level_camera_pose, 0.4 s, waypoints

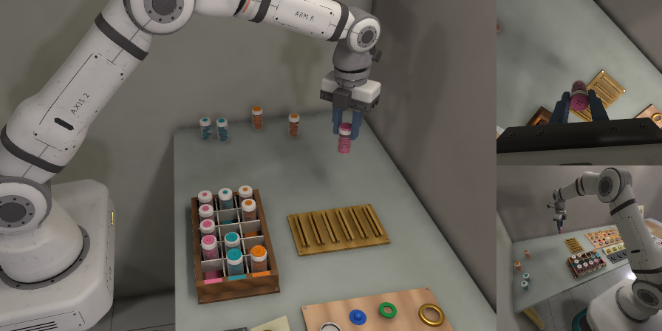R 188 526 785, 1 100 1, 80 -1 -60, 30. Base. Camera 704, -3 61 79, 100 5 0
R547631446501600501580499440030 B500500500

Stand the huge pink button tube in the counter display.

R516631420501600500580500440026
